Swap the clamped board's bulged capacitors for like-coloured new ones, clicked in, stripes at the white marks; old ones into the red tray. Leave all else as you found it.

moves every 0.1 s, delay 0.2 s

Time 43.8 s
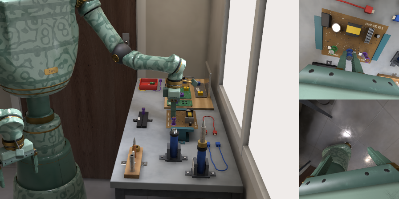C522 R386678504500600501429500429110e320594509 L525653582500600500495500400017e469598628

L500512501
hold
hold
hold
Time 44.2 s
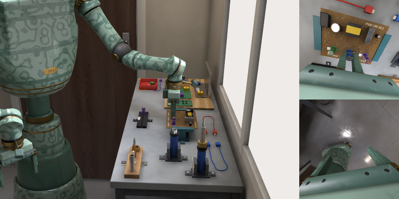C522 R385678504500600501429500429110e321594509 L525654582501600500495500400017e469598628

L499506501
L499503501
L499501501
L499499501
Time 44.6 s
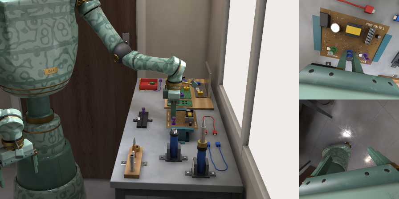C522 R386679504499600501429500429110e320594509 L525655582500600500495500400017e469598628

hold
hold
L499499501500500500517
hold
L500499500
